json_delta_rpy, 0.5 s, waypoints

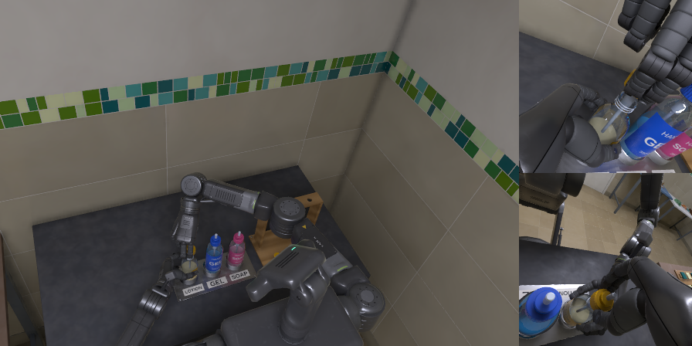R 448 88 168, -3 -2 -100, -84 54 1, 26, tips 14 25 124, 23 67 125, 7 66 125, -10 43 56, -22 42 51. L 448 85 71, 16 -88 -45, -98 -18 0, 47, tips 15 -15 124, 24 -76 125, 6 -78 125, -10 -42 56, -22 -41 51. Base. Camera -320 355 1382, 60 -36 -71, -39 -91 13

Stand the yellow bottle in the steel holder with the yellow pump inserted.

{"right": {"position": {"x": 0.6, "y": 0.2, "z": -27.0}, "rotation": {"roll": 0.0, "pitch": -0.3, "yaw": -13.4}, "grip": 0.11, "thumb": {"thumb_x": 2.7, "thumb_y": 32.2, "thumb_z": -12.0}, "index": {"index_x": -2.4, "index_y": -19.0, "index_z": -6.3}, "middle": {"middle_x": -0.8, "middle_y": -15.5, "middle_z": -6.3}, "ring": {"ring_x": -0.1, "ring_y": 0.2, "ring_z": -0.2}, "little": {"little_x": 0.3, "little_y": 0.0, "little_z": 0.0}}, "left": {"position": {"x": -0.2, "y": 0.1, "z": -0.2}, "grip": 0.33, "thumb": {"thumb_x": 3.0, "thumb_y": -36.0, "thumb_z": -10.0}, "index": {"index_x": -2.0, "index_y": 19.0, "index_z": -4.0}, "middle": {"middle_x": 0.0, "middle_y": 19.0, "middle_z": -5.0}, "ring": {"ring_x": -0.2, "ring_y": -0.2, "ring_z": -0.2}, "little": {"little_x": 0.0, "little_y": -1.0, "little_z": 0.0}}}
